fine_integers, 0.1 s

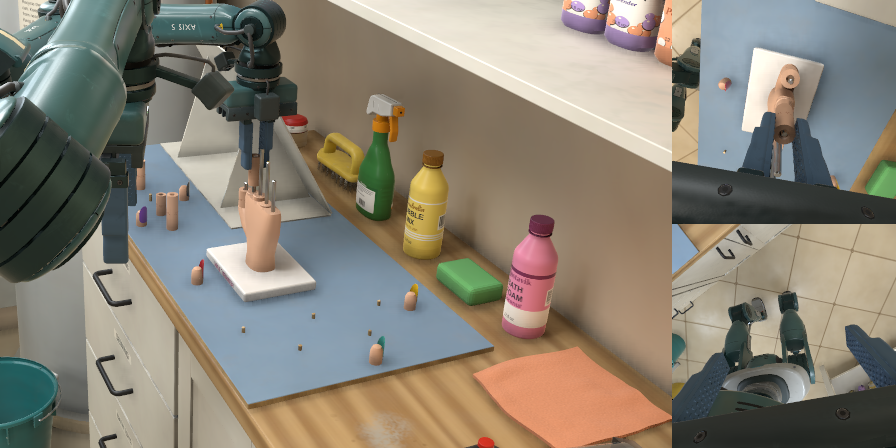R 252 -140 348, 0 0 -100, 0 -100 0, 110. L 409 421 189, 0 0 -100, 94 35 0, 18. Base. Camera 318 -960 735, 14 89 -42, 99 -12 7
25249,-13952,34848,-31406,-1,1,11000,40902,42089,18904,17889,25791,49,1772,0,0,0

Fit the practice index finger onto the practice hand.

25240,-13940,34851,-31409,-1,-2,11000,40812,42123,17504,17900,25818,31,0,-10,9,2
